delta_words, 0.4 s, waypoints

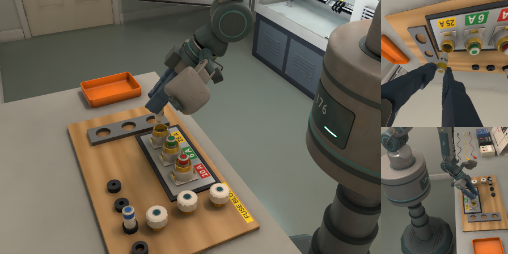R -77 439 665, -61 79 0, 0 0 -100, 20. Camera 566, 0 60 80, 100 0 0

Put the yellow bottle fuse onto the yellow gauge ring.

R down 8 tipaway 0 close 4
